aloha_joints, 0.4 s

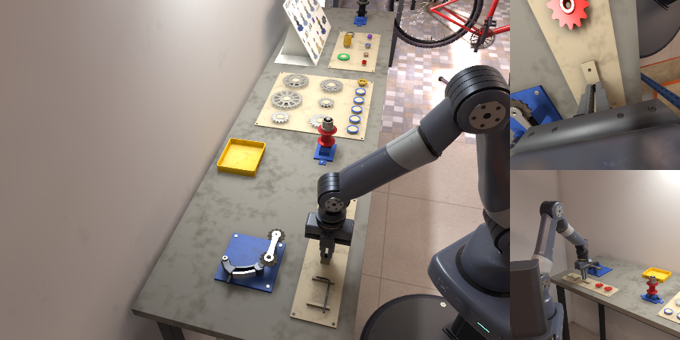R joints 36 33 98 -1 49 -79, 390 -239 39, -1 0 -100, -70 72 0, 7. Torso joints 512. Base. Camera 838 255 929, -34 -66 -67, -87 49 -4
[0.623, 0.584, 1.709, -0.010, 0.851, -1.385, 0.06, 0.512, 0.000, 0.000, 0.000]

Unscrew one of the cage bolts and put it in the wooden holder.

[0.622, 0.599, 1.714, -0.010, 0.831, -1.384, 0.00, 0.512, 0.000, 0.000, 0.000]
